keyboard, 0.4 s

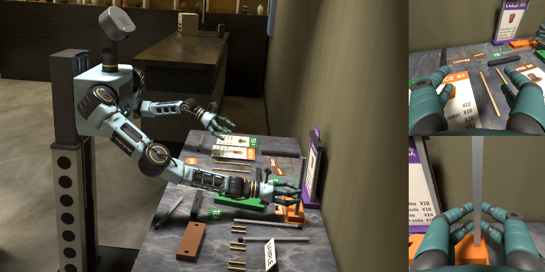R 362 681 1338, 99 2 -12, -12 -1 -99, 6, tips 19 -10 129, 19 12 130, -19 12 129, -19 -11 129. L 140 641 1865, 84 40 -35, -38 0 -92, 92, tips 19 54 131, 19 -54 131, -19 -53 132, -19 54 131. Base. Camera 782, 2 34 94, 100 -5 0

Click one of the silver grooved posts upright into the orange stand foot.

R> r7 x6 L> x1
